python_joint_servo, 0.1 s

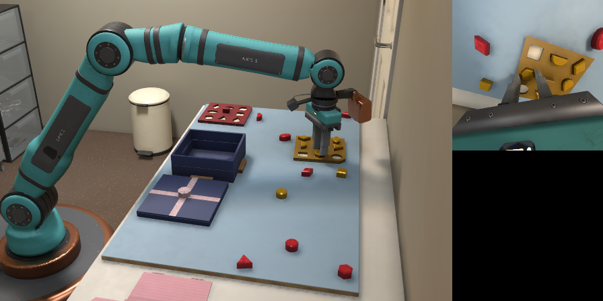R joints -15 29 70 0 81 -26, 912 223 46, 0 0 -100, -66 76 0, 31. Base. Camera 1129 -1039 695, -32 83 -46, 93 36 -1
arm.servo_j([-0.256, 0.506, 1.225, -0.002, 1.408, -0.458])
arm.gripper.move(0.031)
base.move(0.000, 0.000, 0.000)

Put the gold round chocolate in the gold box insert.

arm.servo_j([-0.240, 0.489, 1.223, -0.002, 1.429, -0.496])
arm.gripper.move(0.036)
